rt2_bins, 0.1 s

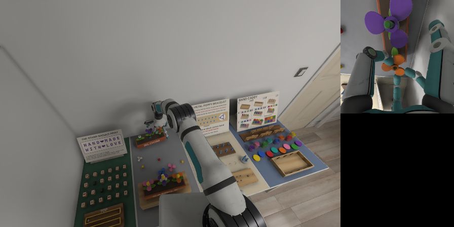R 705 231 110, 0 0 -100, 80 -60 0, 35, tips 0 -24 133, 98 -32 140, 15 21 133, -15 21 133, -99 -32 140. Base. Camera 24 185 1009, 69 -4 -73, -5 -100 0

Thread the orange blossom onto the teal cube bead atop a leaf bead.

0 128 128 128 128 128 128 223 128 128 128 128 128 128 128 128 128 128 128 128 128 128 128 128 128 128
